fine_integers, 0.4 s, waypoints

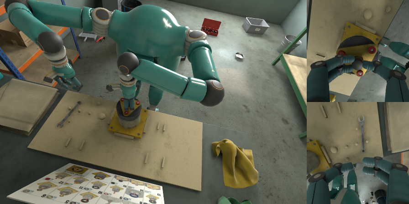R 389 -264 182, 0 0 -100, -19 -98 0, 20, tips 0 -19 129, 12 18 131, -12 18 130. L 390 6 177, 0 0 -100, -93 -36 0, 16, tips 0 18 129, 12 -15 131, -12 -17 130. Base. Camera 774 139 766, -59 -4 -81, -23 97 12
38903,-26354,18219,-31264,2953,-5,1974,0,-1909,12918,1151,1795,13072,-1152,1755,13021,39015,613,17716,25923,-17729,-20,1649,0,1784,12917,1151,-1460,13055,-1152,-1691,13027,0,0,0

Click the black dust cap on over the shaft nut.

38944,-26356,18174,-31266,2955,2,2004,0,-1892,12910,1151,1806,13064,-1151,1727,13012,39023,671,16973,25925,-17723,-51,197,0,680,12329,1152,-469,12553,-1151,-495,12344,9,10,1
